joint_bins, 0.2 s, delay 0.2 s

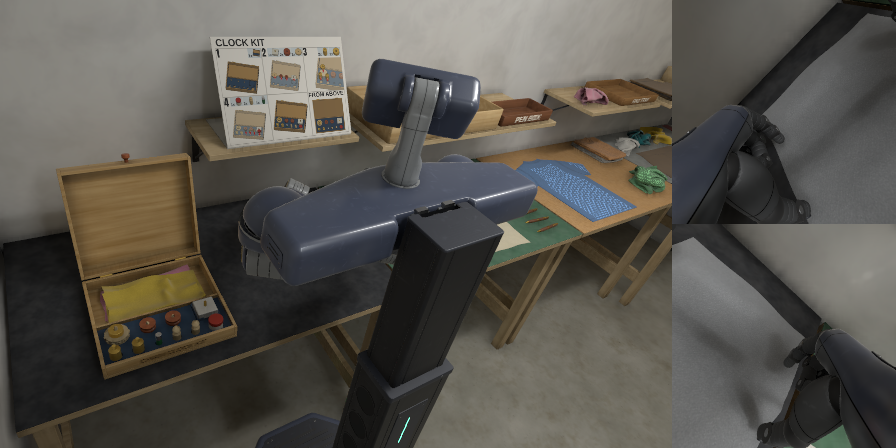R joints 11 36 17 58 11 -61 -35, 627 -338 30, 2 1 -100, 100 9 2, 47, tips 15 4 125, 15 90 126, 7 44 74, -10 40 66, -21 39 60. L joints -34 55 1 26 -20 -47 31, 635 -125 30, 1 0 -100, -98 19 -1, 48, tips 14 -4 124, 15 -90 126, 7 -44 74, -10 -40 65, -21 -39 59. Torso joints 615. Base. Camera -476 520 996, 64 -50 -59, -52 -84 15

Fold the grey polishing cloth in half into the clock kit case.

128 129 128 127 128 129 128 127 128 128 128 128 128 128 128 128 128 128 128 128 128 128 128 128 130 128 125 128 129 129 129 128 128 128 128 128 128 128 128 128 128 128 128 128 128 128 128 128 128 128
